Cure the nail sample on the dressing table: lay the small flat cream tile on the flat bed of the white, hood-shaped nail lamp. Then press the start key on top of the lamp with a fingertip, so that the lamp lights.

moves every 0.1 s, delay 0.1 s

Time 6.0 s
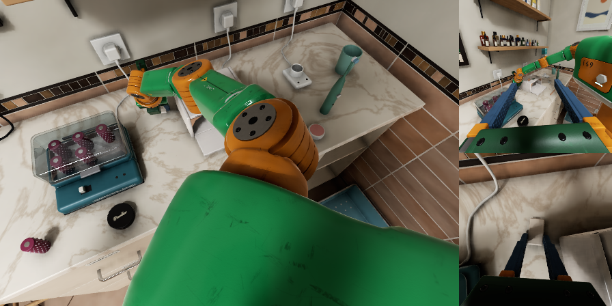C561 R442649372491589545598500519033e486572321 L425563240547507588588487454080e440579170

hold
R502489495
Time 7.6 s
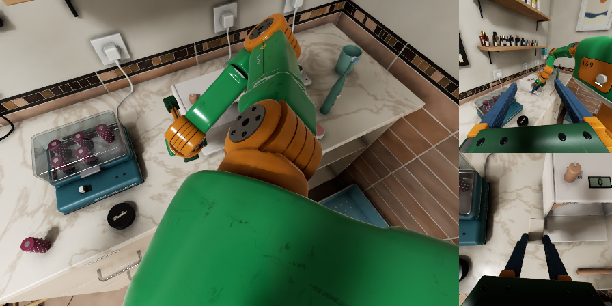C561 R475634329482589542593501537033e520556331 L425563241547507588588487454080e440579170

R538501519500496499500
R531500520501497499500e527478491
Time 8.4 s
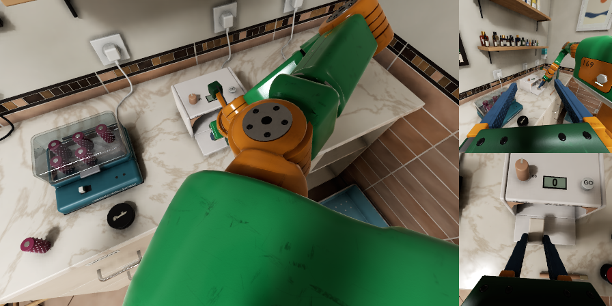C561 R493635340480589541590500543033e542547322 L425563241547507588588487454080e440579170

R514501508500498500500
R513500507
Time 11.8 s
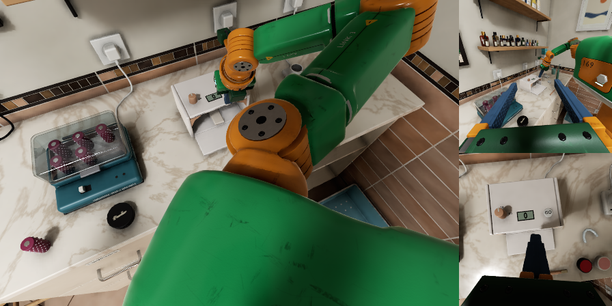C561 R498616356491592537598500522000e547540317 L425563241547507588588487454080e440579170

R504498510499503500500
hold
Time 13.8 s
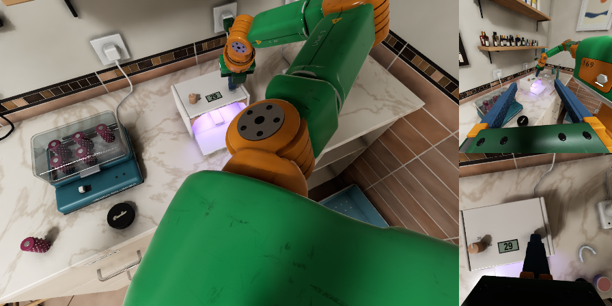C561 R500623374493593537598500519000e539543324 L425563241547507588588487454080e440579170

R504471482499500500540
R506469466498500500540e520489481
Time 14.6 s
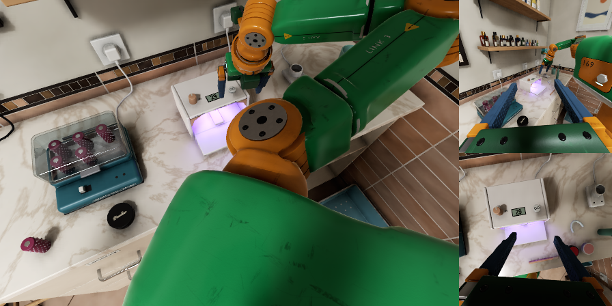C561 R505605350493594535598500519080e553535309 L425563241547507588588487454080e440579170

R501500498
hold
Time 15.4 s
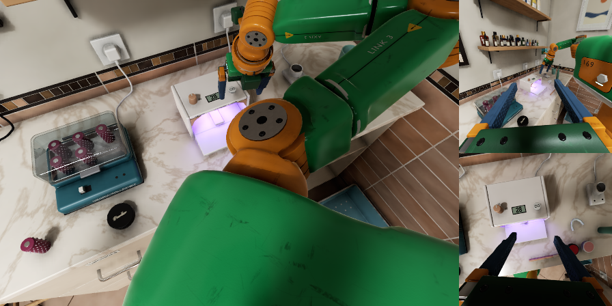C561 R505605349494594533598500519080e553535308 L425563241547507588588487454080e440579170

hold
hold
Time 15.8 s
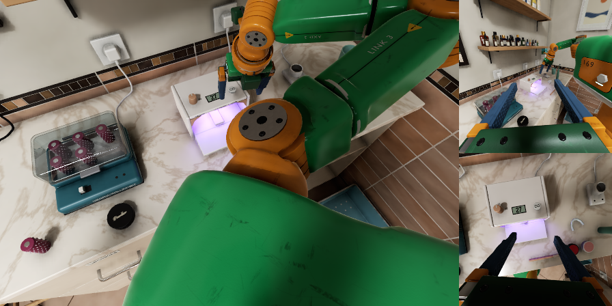C561 R505605349494594533598500519080e553535308 L425563241547507588588487454080e440579170

hold
hold
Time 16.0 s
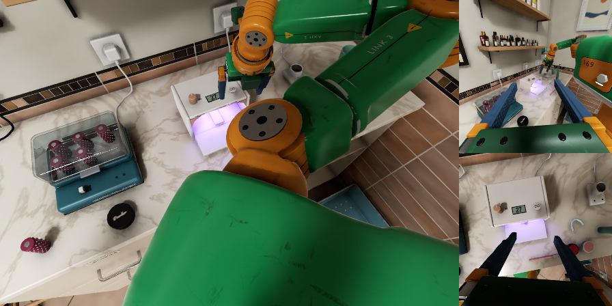C561 R505605349494594533598500519080e553535308 L425563241547507588588487454080e440579170

done
